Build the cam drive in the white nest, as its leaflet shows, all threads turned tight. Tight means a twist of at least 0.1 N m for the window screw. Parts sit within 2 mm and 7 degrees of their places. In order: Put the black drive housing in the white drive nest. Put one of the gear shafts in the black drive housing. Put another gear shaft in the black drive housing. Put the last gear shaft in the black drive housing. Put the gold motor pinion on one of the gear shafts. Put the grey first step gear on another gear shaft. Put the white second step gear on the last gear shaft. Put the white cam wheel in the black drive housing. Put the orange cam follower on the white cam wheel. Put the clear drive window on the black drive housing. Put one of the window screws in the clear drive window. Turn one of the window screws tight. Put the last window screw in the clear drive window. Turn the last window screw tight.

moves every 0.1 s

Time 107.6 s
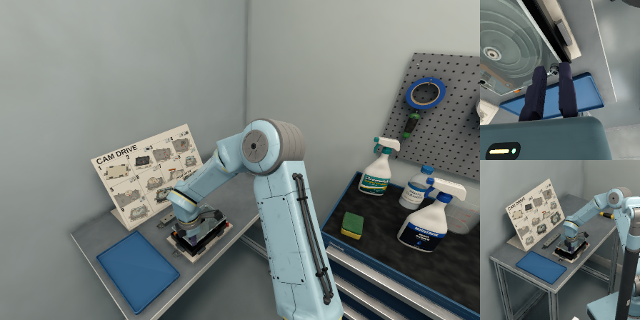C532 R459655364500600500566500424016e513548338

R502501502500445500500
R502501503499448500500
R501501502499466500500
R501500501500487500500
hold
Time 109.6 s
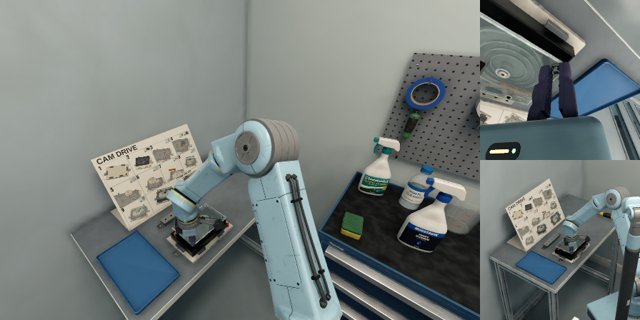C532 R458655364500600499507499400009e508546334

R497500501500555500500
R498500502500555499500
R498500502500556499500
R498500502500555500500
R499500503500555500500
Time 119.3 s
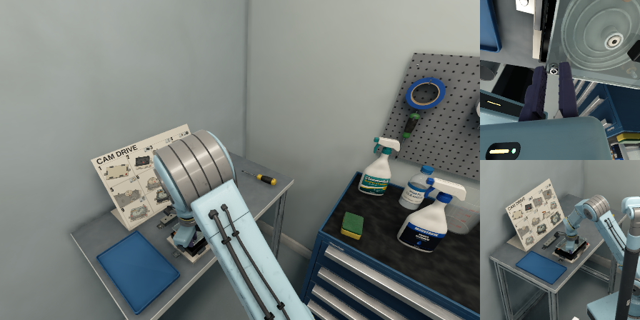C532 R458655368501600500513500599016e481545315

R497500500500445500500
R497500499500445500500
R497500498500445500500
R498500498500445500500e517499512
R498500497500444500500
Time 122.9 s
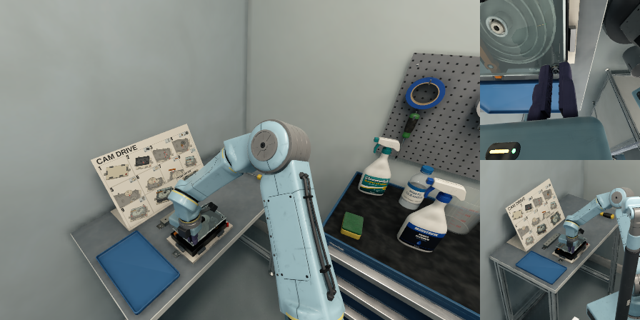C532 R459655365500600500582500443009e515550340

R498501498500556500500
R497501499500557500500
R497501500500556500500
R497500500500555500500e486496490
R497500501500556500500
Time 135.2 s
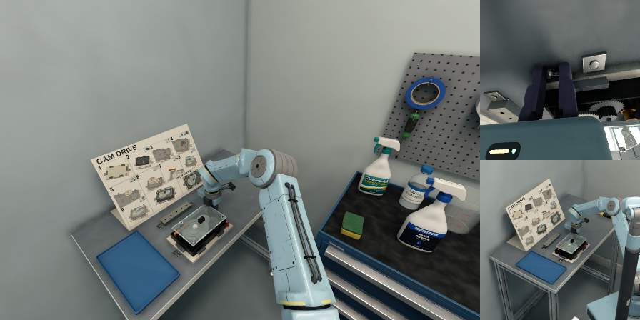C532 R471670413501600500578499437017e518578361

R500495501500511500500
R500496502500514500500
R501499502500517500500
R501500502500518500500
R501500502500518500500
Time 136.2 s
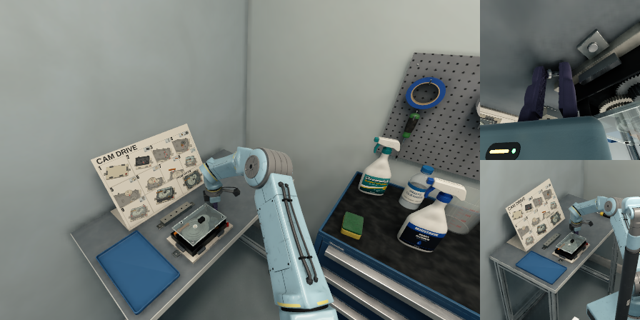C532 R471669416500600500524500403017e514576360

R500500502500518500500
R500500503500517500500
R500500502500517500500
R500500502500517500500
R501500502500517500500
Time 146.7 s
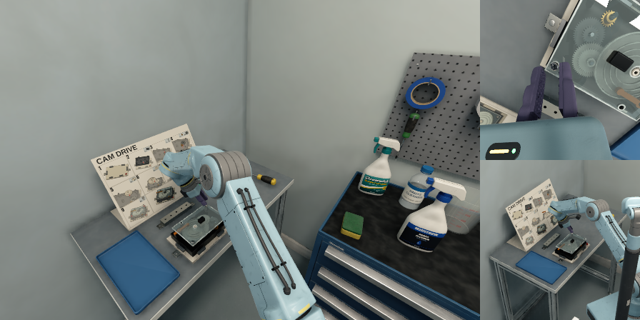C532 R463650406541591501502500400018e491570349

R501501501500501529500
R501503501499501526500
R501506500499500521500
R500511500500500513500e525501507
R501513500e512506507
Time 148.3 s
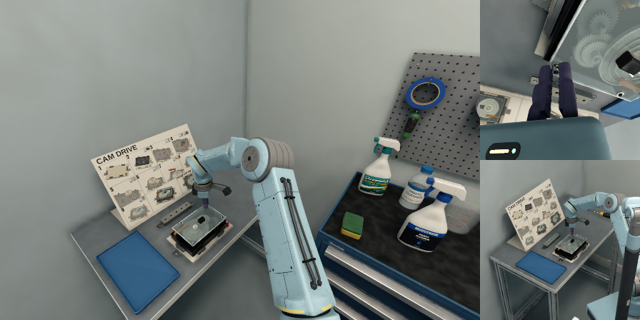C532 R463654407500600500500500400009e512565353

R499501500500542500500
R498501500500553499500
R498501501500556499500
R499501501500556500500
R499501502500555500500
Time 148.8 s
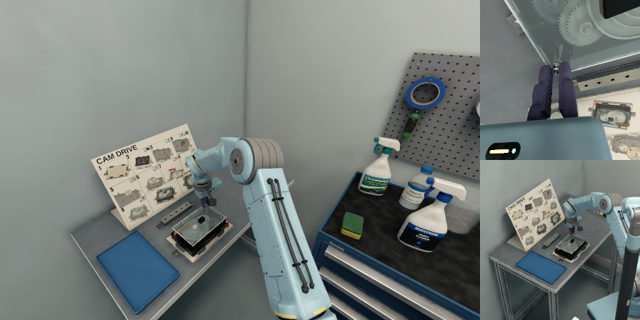C532 R462654407500600500419500441009e505563350

R500501502499556500500
R500501502500556500500e488499496
R501501502500556500500
R501501502500556500500
R502501501499556500500
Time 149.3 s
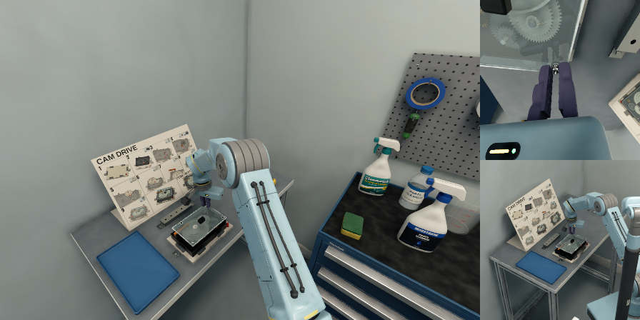C532 R462655408501600501409500542009e498563346

R502501501499555500500
R502501501500556500500
R503501500500556500500
R503501499500556500500
R503501499499556500500
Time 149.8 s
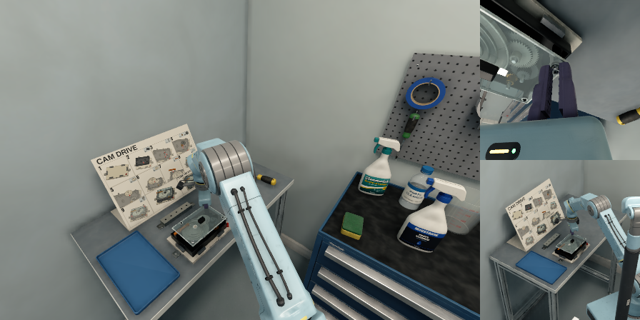C532 R463655409501600501492499600009e489563342

R503501498499555500500
R503501498500555500500e486502493
R502501497500556500500
R502501497500554500510
R501501497500535500507
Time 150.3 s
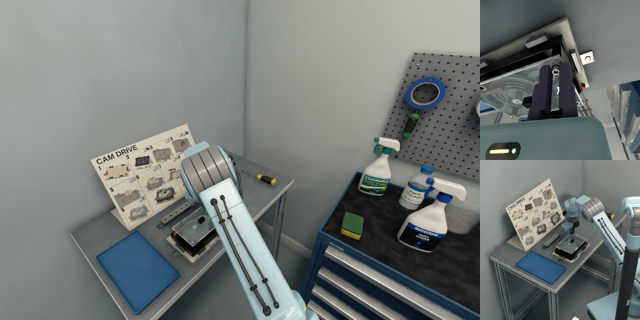C532 R465655409501600501582499558011e480564338

R500500499500513500500
hold
R500500500
R501500500
R502500501500497500500
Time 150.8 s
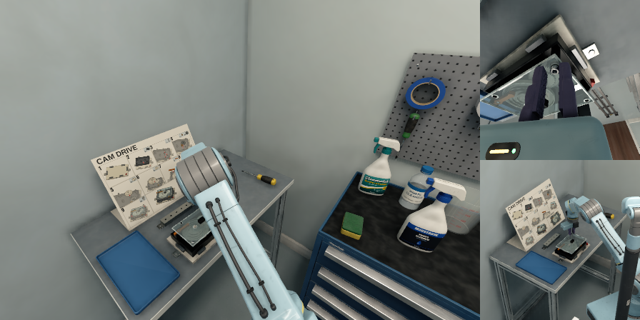C532 R465655408501600501587499548016e479565338

R501500502500478500500
R498500502500456500500
R498500502500445500500
R497500502499442500500
R497500502499443499500
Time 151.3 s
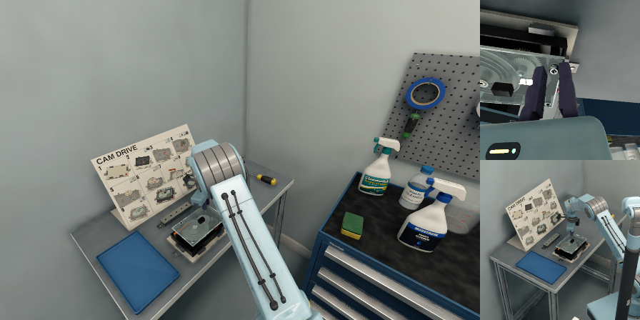C532 R464655410501600500519500598016e486564341

R496501500500443500500e518499509
R496500499500442500500e519499509
R497499499500443500500
R496500498500443500500
R498500498500443500500
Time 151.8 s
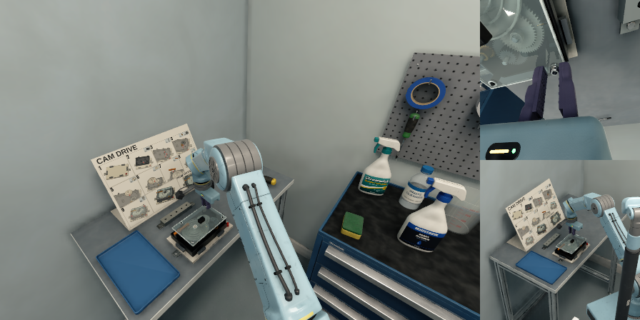C532 R462655409501600500421500562016e495563345

R499500497500444500500
R499500496500443500500
R499500496500442500500
R500501497500442500500
R501501497500444499500
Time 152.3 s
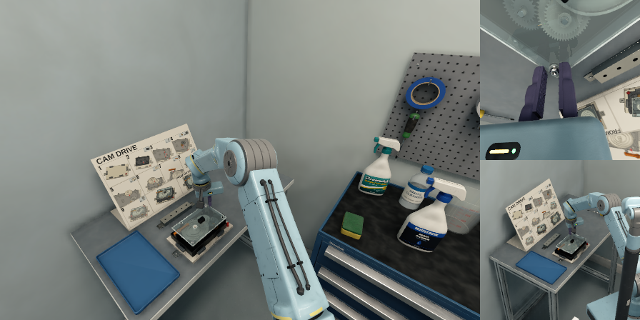C532 R462655407500600500405500470016e502563349

R502500497500445499500
R502500497500446500500e518503508
R503500498499445500500
R504500499499446500500
R503500499500447500500
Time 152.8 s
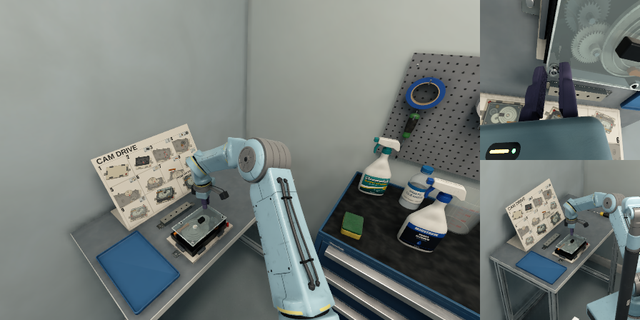C532 R463655406501600499478500402016e511565352

R504500500500448501500
R503500501500448501500
R503500501500449500500
R502500501500448500500
R502500502500448500500e515510508
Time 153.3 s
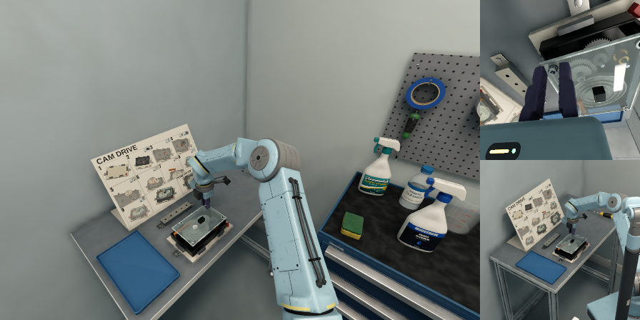C532 R464655406501600500576499435016e517567355

R502501503500449500500
R502501503500450500500
R500500503500450500500e516516511
R500500504499449500500e525530518
R501500504499461500500e521527515
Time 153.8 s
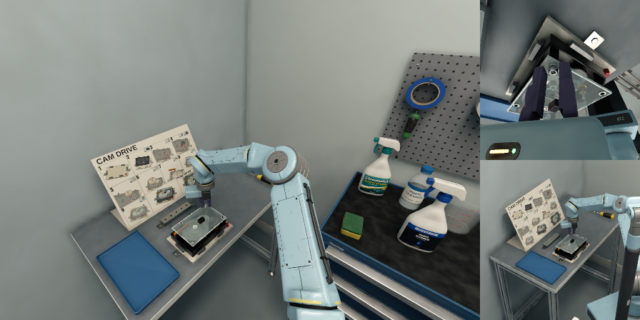C532 R465655408500600499597500524016e526577361

R500500501500483500500
hold
hold
hold
R499500499
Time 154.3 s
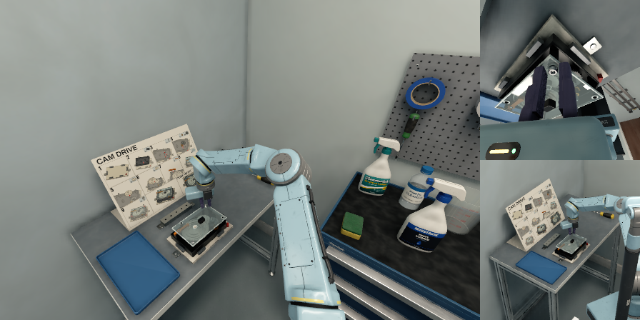C532 R465655408500600500595500531016e528580363

R498500499500500500483
hold
hold
hold
R500500500500504500500
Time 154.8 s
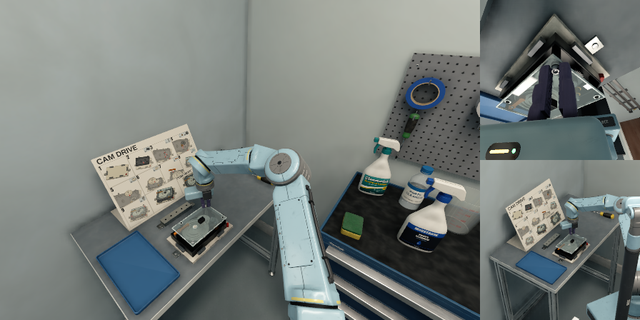C532 R464655408500600500595500531009e528580363

R500501499500522500500e489486493
R500501498500541500500e476472484
R499501498500550500500e469470480
R499501498500552500500
R499501498500553500500
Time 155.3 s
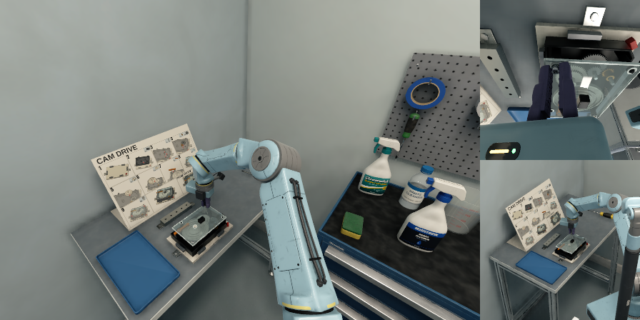C532 R464655407500600499588500452009e518569356

R499501498500552500500
R499501499500552499500
R499501499500552499500
R499501499500553499500
R499501499500554500500
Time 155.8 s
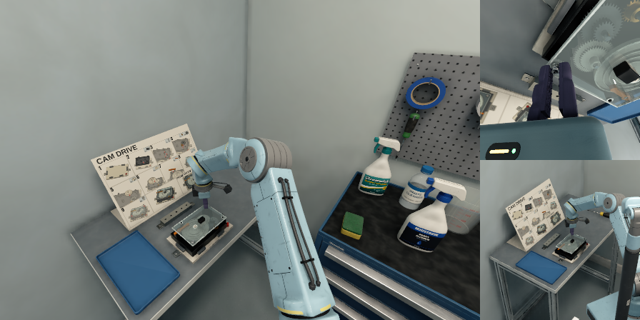C532 R463655407500600500507500400009e511565352

R499501499500554500500
R499501500499555499500
R499501500499555499500
R499501500499556499500
R499501500499557500500
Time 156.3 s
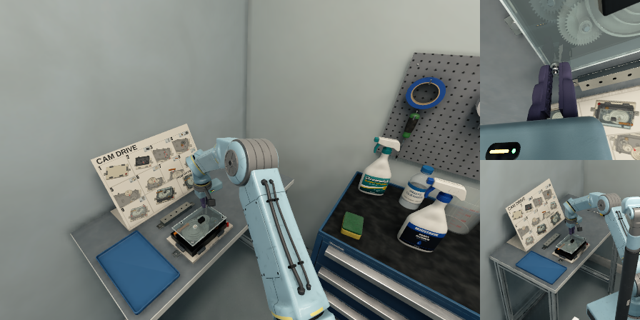C532 R462655407500600500417500444009e503563349

R500501500499557500500
R500501500499558499500
R501501500499557499500
R501501500499558500500
R501501500499558500500
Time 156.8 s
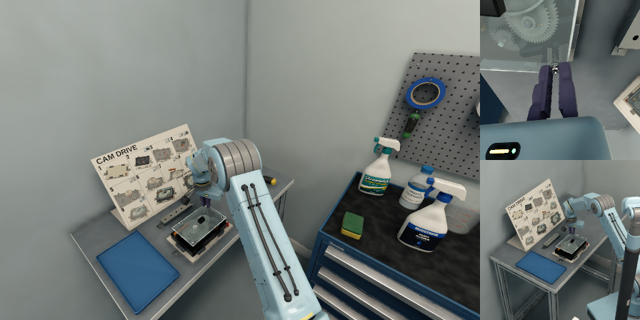C532 R462655409500600501412500547009e494563345

R501501500499557500500
R502501499499557500500
R502501499499557500500
R502501499499558500500
R501501498499557500500
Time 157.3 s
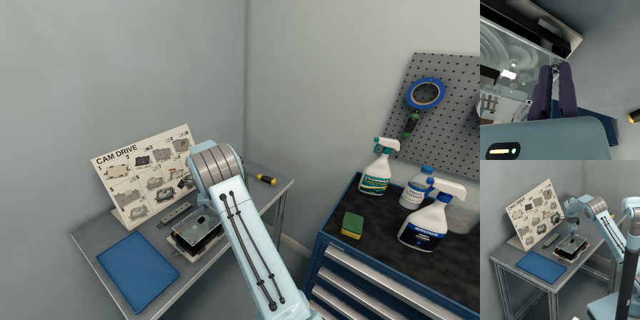C532 R464655409501600500501500600009e485564341

R501501498499557500500
R501502498499557500500
R501502498500558500500e485504493
R501502498500553500510
R501502498500534500507
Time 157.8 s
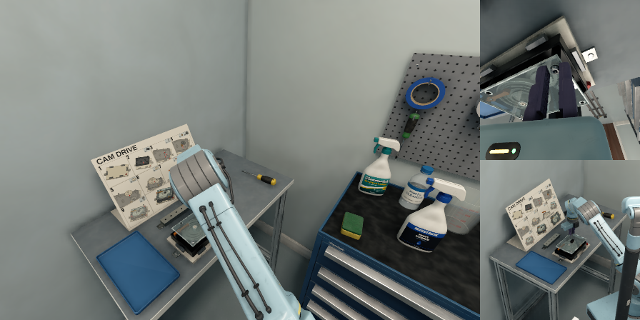C532 R465655409500600500582500557013e476566337

hold
hold
hold
R500502500
R501502501499496500500
R501502502500476500500
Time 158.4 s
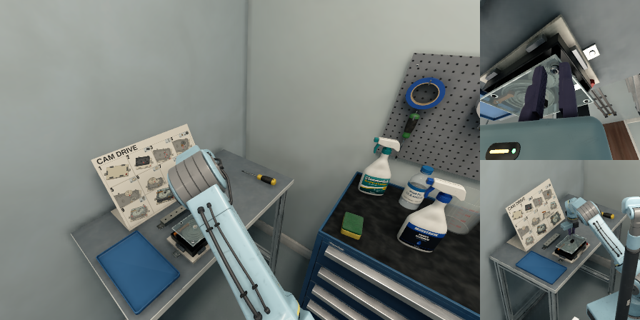C532 R465655409501600500585500553016e476567337

R499502503500453500500
R497502503500443500500
R497501502500442500500
R496501501500441500500
R495501501500441500500
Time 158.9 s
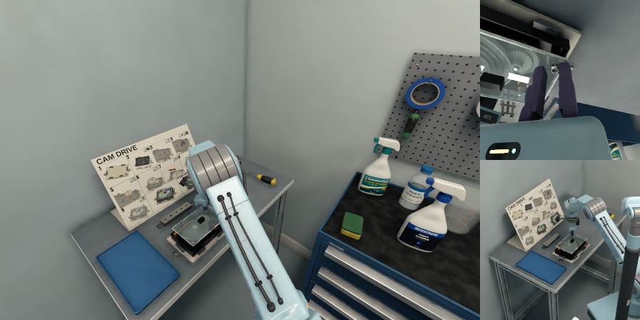C532 R464655409501600500507500600016e484564341

R495501499500442500500
R496501499500443500500
R497501498500442500500
R497501497500442500500
R498501497500443500500
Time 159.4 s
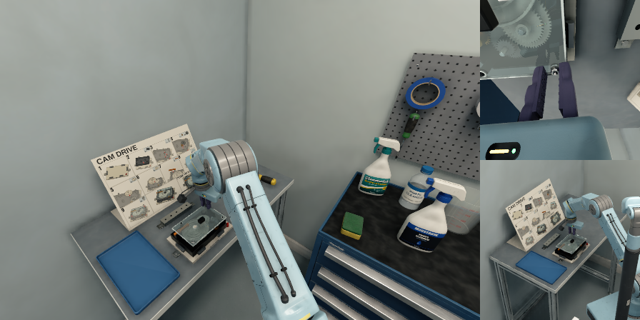C532 R462655409501600500415501552016e492563344

R499501497500442500500
R500501497500443500500e519500508
R501501497500443500500
R502501496500442500500
R502501496500442500500
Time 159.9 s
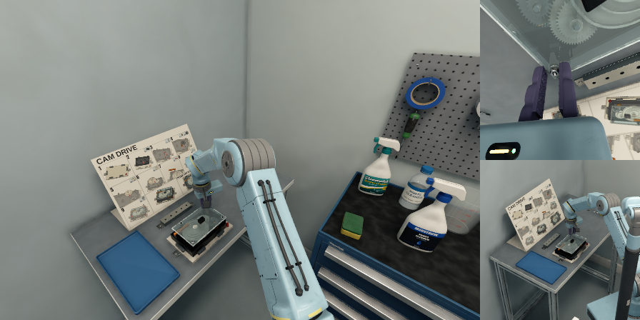C532 R462655406500600500421500439016e501563348

R502501497500443500500
R503501498500445500500
R504501499500446500500
R504501500500445500500
R504501500500446500500
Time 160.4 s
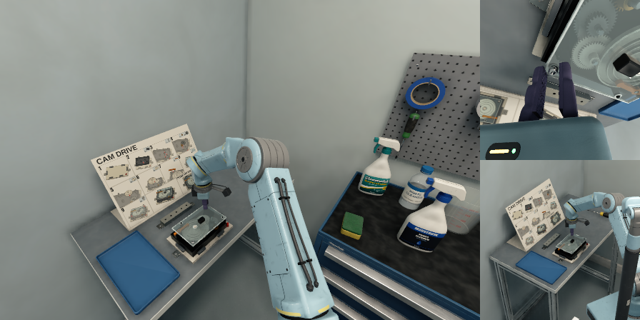C532 R463655406500600500513500401016e509564351

R504501501500447500500
R504501502500448500500
R503501502500448500500
R502501503500448500500e514509508
R502501503500449500500
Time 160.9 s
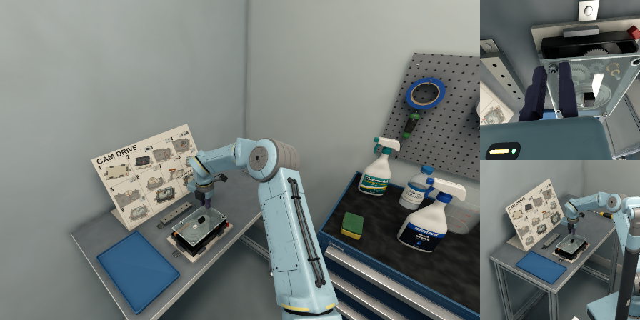C532 R464655406500600500585500448016e517567355

R502501503500450500500e518515512
R501501503500449500500e526525517
R501501504500450500500e528531519
R501500503500468500500e517521512
hold
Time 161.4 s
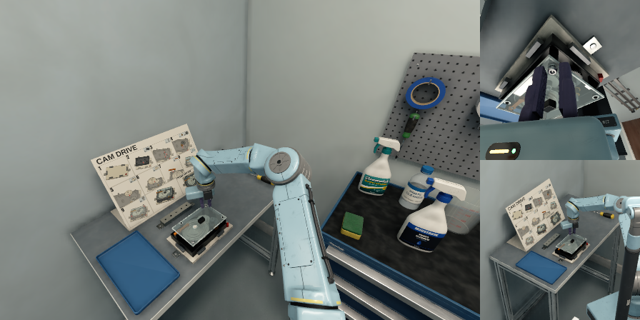C532 R465655408500600500595500531016e528578362

hold
R499500500500500500500
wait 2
R499500500
R498500499500500500483
hold
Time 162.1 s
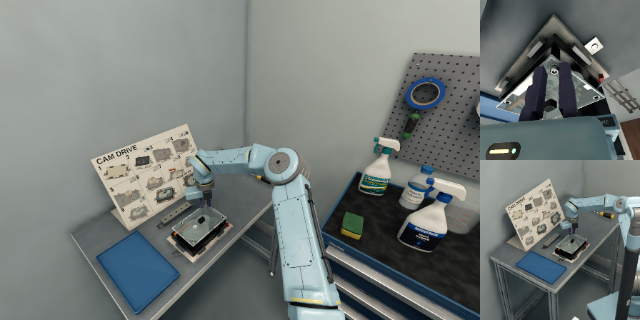C532 R464655408500600500595500531014e527578362

hold
hold
R500500500500503500500
R500501499500521500500e490488494
R500501498500542500500e476474485
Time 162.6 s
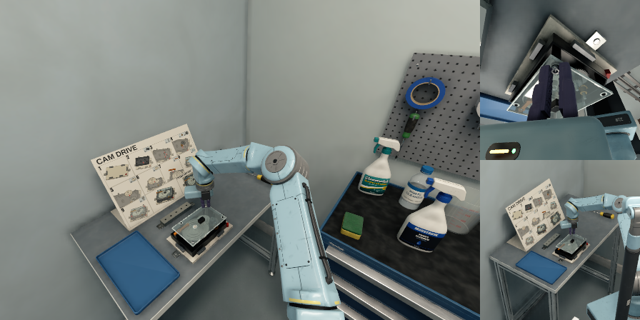C532 R464655408500600500600500510009e525576361

R499501497500551500500e468470480
R499501498500552500500
R499501498500553499500
R499501498500553500500
R499501499500553500500
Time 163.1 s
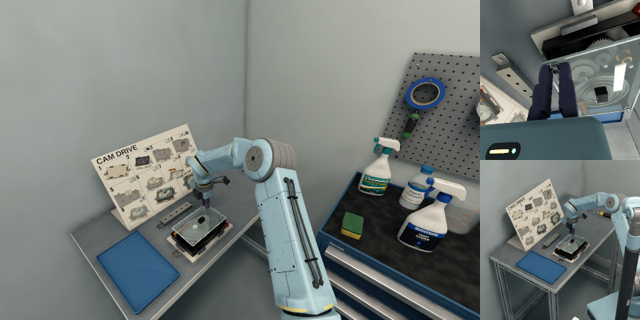C532 R464655407500600500562500422009e514567354

R499501499500552500500
R498501499500553500500
R498501499499553500500
R498501499499555499500
R498501500499555499500
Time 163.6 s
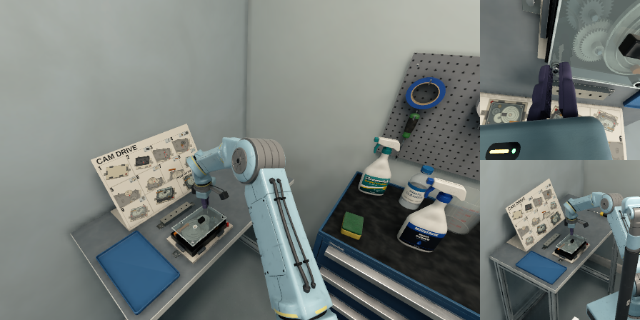C532 R463655407500600500467500406009e507564350

R499501500500554499500
R499501500500556500500
R499501500499557500500
R500501501499558500500
R500501501499557500500
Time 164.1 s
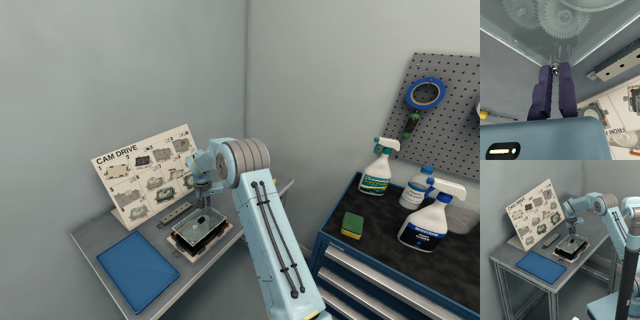C532 R462655408500600501404500473009e499562346

R500501501499558500500
R501501500499558500500
R501501500499558500500
R501501500499557500500
R501501500499557500500
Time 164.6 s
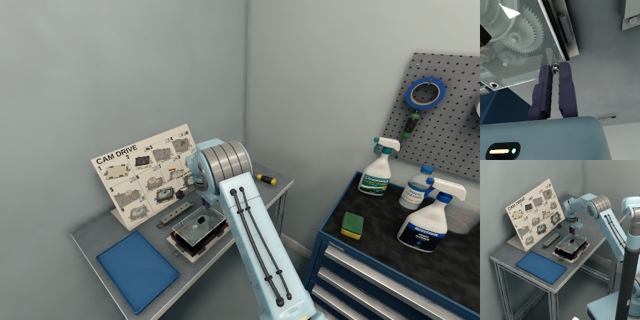C532 R463655409500600501432500573009e489563343

R502502499499558500500
R502502499499557500500
R501502499499556500500
R501502498499557500500
R501502498499558500500
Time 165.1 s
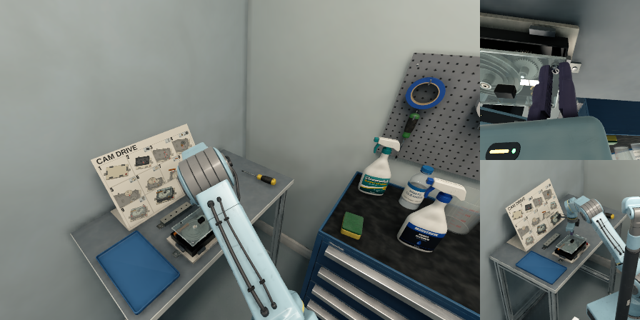C532 R464655409501600500533500594009e480565338

R501502497499558500500
R501502498500553500510
R500502498500532500507
R500502499500511500500
hold
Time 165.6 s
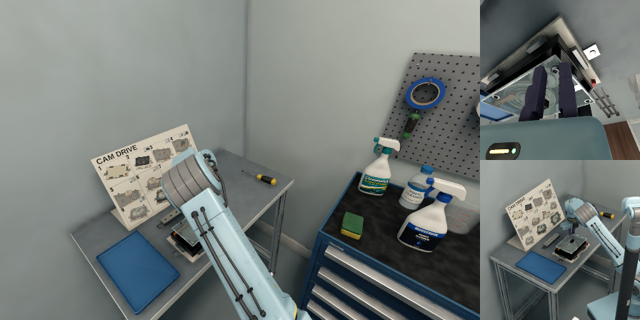C532 R465655409500600500588500547016e473568335

hold
R501502500
R501502500499495500500
R501502501499475500500
R499502502500453500500
R498502503500443500500
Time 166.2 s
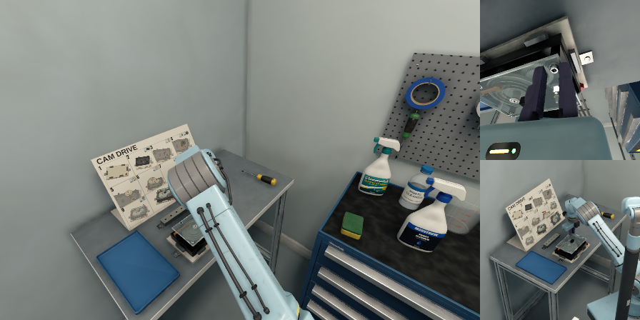C532 R465655409500600500566500575016e476567337

R496502502500441500500
R496501502500442500500
R495501500500442500500
R495501499500442500500e520496509
R496501499500442500500e520497509
